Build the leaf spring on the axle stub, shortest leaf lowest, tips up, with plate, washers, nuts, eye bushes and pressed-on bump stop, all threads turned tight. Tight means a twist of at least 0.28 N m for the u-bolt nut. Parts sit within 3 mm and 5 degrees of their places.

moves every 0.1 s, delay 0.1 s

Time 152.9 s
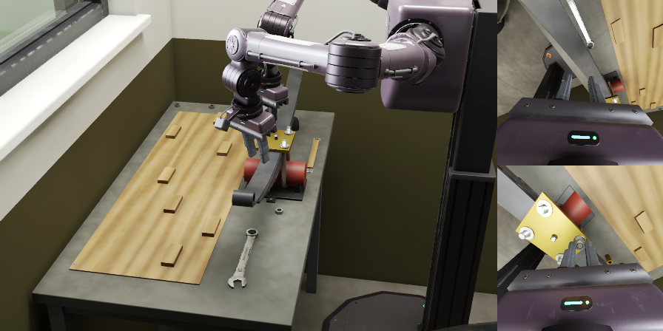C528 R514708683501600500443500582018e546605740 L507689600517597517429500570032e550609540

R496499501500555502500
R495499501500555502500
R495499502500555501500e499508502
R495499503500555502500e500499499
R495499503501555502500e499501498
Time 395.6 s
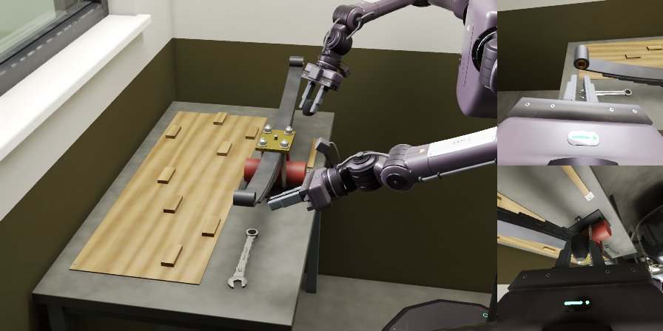C528 R541704703460583460571500430032e633632771 L513695559410543511519516597013e634630515

R476487457500487500500
R473491458500485500500
R472495459500485500500
R472496462500485501500
R473498465500485501500
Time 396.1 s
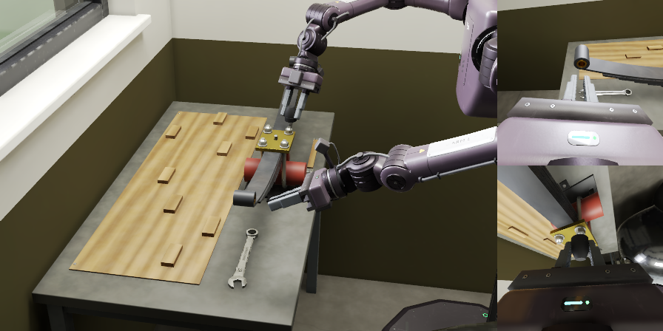C528 R527700679473583451587500451032e610630757 L513695559410543511519516597013e634630515

R480502475500489501500
R488506485500494501500e481499478
R496505495499497500500e491498488 Le496501500
Re497498495
hold
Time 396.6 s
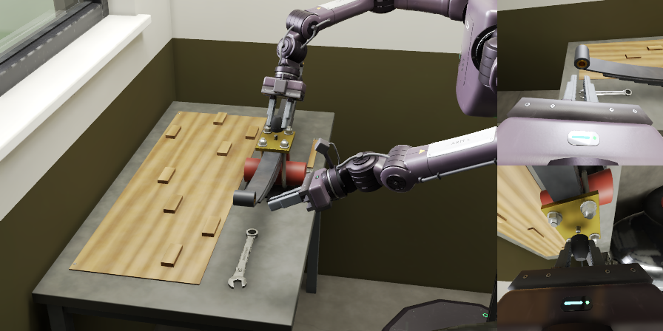C528 R519702669480583448594500465032e597629743 L513695559410543511519516597013e634629515

hold
hold
R501499500
R501500500
R501502500
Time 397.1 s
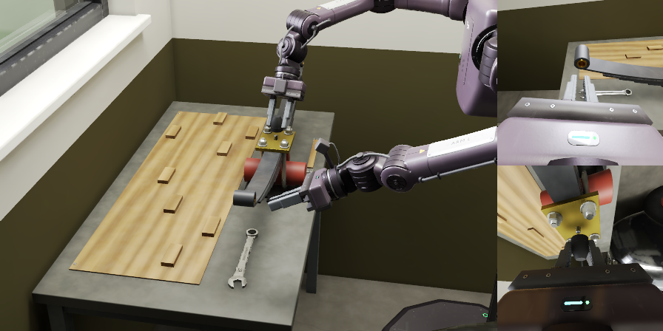C528 R519701669480583447593500465032e597629743 L513695559410543511519516597013e634629515

R500504501
R500505501
R500505500
R501505500
R501505501
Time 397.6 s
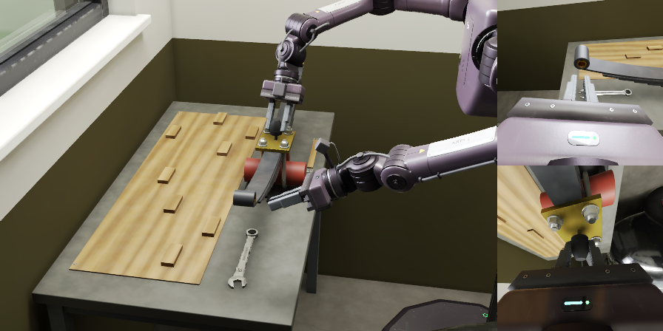C528 R518704669480583447594500465032e597630742 L513695559410543511519516597013e634629515

R501505501
R501505501
R501505501501500501500
R501506501
hold
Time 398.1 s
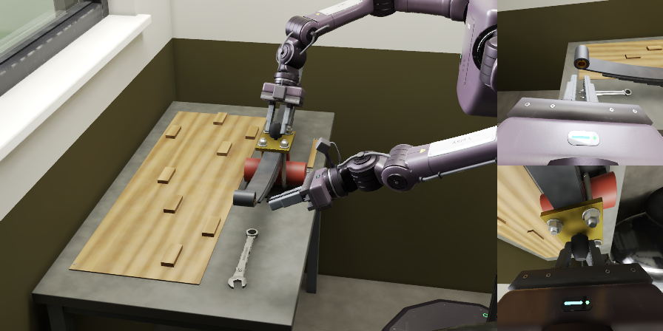C528 R518706669480583448594501465032e596631742 L514695559410543511519516597013e634629515

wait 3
R501505500
R501504500
R500504501
R500503501
R501503501
